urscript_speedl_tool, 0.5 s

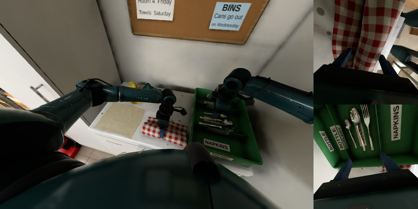R 285 424 343, 8 98 20, -29 21 -93, 83. L 38 540 289, -6 97 -22, -28 -23 -93, 82. Base. Camera 581, 0 75 66, 100 0 0

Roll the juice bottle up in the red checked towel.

speedl(in_tool([0.000, 0.000, 0.000, 0.00, 0.00, 0.00]), a=5) # right
rq_move(62) # right
speedl(in_tool([-0.001, 0.008, 0.002, 0.69, 0.00, -0.01]), a=5) # left
rq_move(65) # left
set_base([0.000, 0.000, 0.000])
